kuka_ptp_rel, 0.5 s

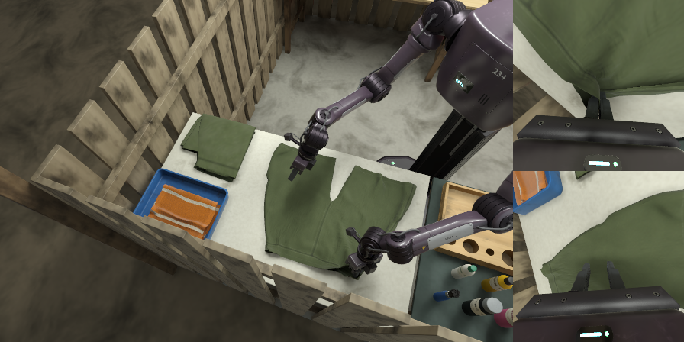R joints 28 8 -11 77 -35 -76 104, 651 -168 113, 42 0 -91, -77 -52 -36, 31. L joints 42 19 -35 54 -48 -65 -27, 642 243 27, 26 22 -94, -96 12 -24, 2. Torso joints 805. Base. Camera 944 283 1211, -14 -44 -89, -87 48 -9

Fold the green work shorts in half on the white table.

R: PTP_REL {A1 -0.07, A2 0.28, A3 -0.47, A4 -0.31, A5 0.22, A6 0.56, A7 0.20}
L: PTP_REL {A1 0.53, A2 -1.28, A3 -4.94, A4 -6.32, A5 7.32, A6 5.46, A7 -3.63}
L: GRIP(0.0)
SET_torso({t1 35.1})
